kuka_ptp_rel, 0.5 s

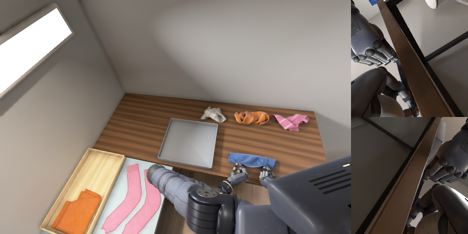R joints 17 47 -85 121 -72 -46 17, 387 -59 28, 99 -3 -14, 3 100 -1, 0, tips 16 39 123, 17 53 124, 7 45 63, -10 43 56, -22 42 51. L joints 37 49 -109 122 -72 -58 26, 387 79 30, 99 3 -14, -3 100 0, 0, tips 16 -40 123, 17 -53 124, 6 -45 63, -10 -43 56, -22 -42 51. Torso joints 671. Base. Camera -27 213 972, 58 24 -78, 21 -97 -14

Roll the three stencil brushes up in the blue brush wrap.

R: PTP_REL {A1 -0.10, A2 0.30, A3 -0.04, A4 0.05, A5 -0.35, A6 0.01, A7 0.39}
R: SET_thumb({thumb_x -2.6, thumb_y -18.9, thumb_z 10.0})
R: SET_index({index_x -4.0, index_y 18.8, index_z 10.7})
R: SET_middle({middle_x 0.1, middle_y -0.7, middle_z 2.3})
R: SET_ring({ring_x 0.0, ring_y -0.9, ring_z 2.4})
R: SET_little({little_x -0.6, little_y -1.1, little_z 0.9})
L: PTP_REL {A1 0.03, A2 0.29, A3 0.00, A4 -0.01, A5 -0.19, A6 0.15, A7 0.29}
L: GRIP(0.2)
L: SET_thumb({thumb_x -3.4, thumb_y 19.5, thumb_z 9.9})
L: SET_index({index_x -4.4, index_y -18.2, index_z 10.3})
L: SET_middle({middle_x 0.1, middle_y 0.0, middle_z 3.2})
L: SET_ring({ring_x 0.1, ring_y 1.2, ring_z 3.2})
L: SET_little({little_x 0.0, little_y 0.3, little_z 1.7})
